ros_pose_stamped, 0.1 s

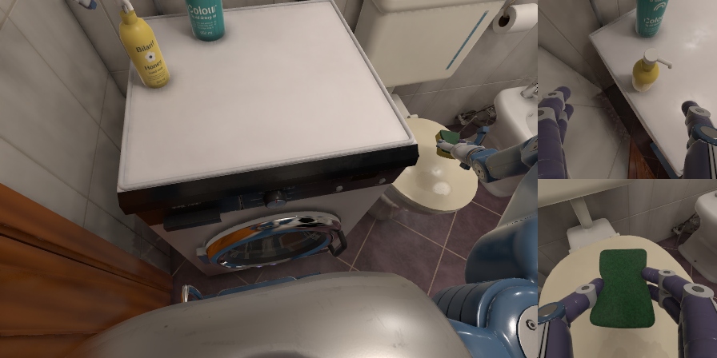R 549 -724 572, 72 -32 -61, -41 -91 0, 43, tips 0 -34 145, 12 25 146, -12 27 147. L 643 232 1079, 47 -26 -84, -57 -82 -7, 126, tips 0 75 145, 12 -74 147, -12 -74 147. Camera 141 -13 1277, 48 -10 -87, -19 -98 0
right_pose: {position: {x: 0.5489, y: -0.7239, z: 0.5717}, orientation: {x: 0.878, y: -0.187, z: 0.431, w: 0.091}}
right_gripper: {position: 0.0430}
right_thumb: {thumb_x: 0.0000, thumb_y: -0.0345, thumb_z: 0.1451}
right_index: {index_x: 0.0115, index_y: 0.0246, index_z: 0.1464}
right_middle: {middle_x: -0.0115, middle_y: 0.0267, middle_z: 0.1469}
left_pose: {position: {x: 0.6427, y: 0.2323, z: 1.0792}, orientation: {x: 0.912, y: -0.298, z: 0.276, w: 0.050}}
left_gripper: {position: 0.1261}
left_thumb: {thumb_x: 0.0000, thumb_y: 0.0751, thumb_z: 0.1455}
left_index: {index_x: 0.0115, index_y: -0.0741, index_z: 0.1465}
left_middle: {middle_x: -0.0115, middle_y: -0.0741, middle_z: 0.1465}

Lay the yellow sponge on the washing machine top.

right_pose: {position: {x: 0.5546, y: -0.7147, z: 0.5847}, orientation: {x: 0.882, y: -0.168, z: 0.433, w: 0.080}}
right_gripper: {position: 0.0281}
right_thumb: {thumb_x: 0.0000, thumb_y: -0.0294, thumb_z: 0.1444}
right_index: {index_x: 0.0115, index_y: 0.0215, index_z: 0.1462}
right_middle: {middle_x: -0.0115, middle_y: 0.0221, middle_z: 0.1460}
